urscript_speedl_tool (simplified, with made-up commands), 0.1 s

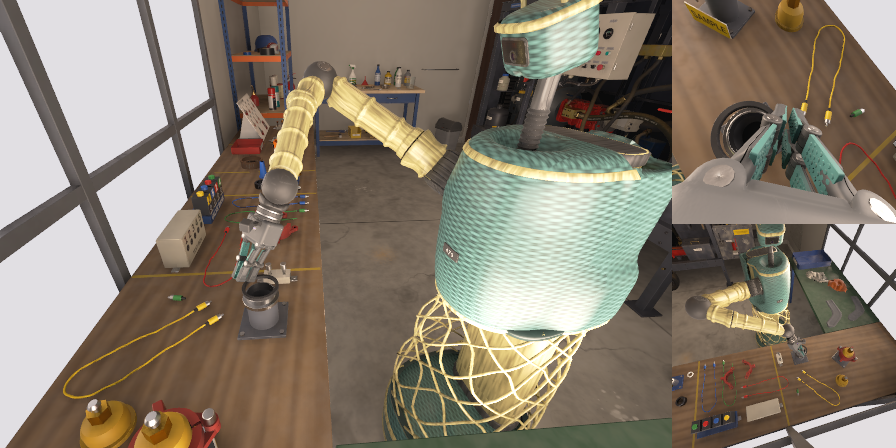R -221 505 612, -38 83 -40, -73 0 69, 7. Base. Camera 651, 0 51 86, 100 -1 0

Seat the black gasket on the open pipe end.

speedl(in_tool([-0.012, 0.009, 0.015, 0.00, 0.00, 0.00]), a=5)
rq_move(239)
set_base([0.000, 0.000, 0.00])
